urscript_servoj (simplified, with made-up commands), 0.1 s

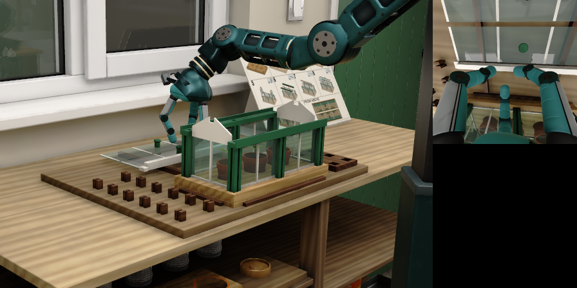R joints -56 41 52 40 -64 118, 340 521 987, -2 13 -99, 32 -94 -13, 36, tips 0 -26 153, 23 13 152, -23 13 152. Torso joints 832. Base. Camera -1211 400 1380, 97 3 -25, 4 -100 3
servoj([-0.9768, 0.7116, 0.8998, 0.6920, -1.1245, 2.0596])
rq_move(194)
set_thumb([0.000, -0.026, 0.153])
set_index([0.023, 0.013, 0.152])
set_middle([-0.023, 0.013, 0.152])
set_torso([0.832])
set_base([0.000, 0.000, 0.0000])

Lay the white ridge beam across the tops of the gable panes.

servoj([-0.9751, 0.7133, 0.8891, 0.7046, -1.1188, 2.0528])
rq_move(193)
